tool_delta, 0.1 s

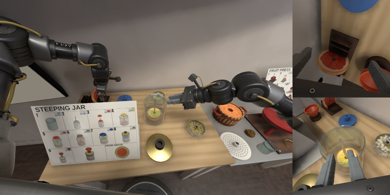R 122 377 358, -76 56 34, 41 0 91, 24. L -274 441 496, -28 90 32, 1 34 -94, 110. Base. Head 5 45. Camera 579, 0 71 70, 100 0 0

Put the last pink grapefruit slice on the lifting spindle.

R500500500 L473494517506482496501 B500500500
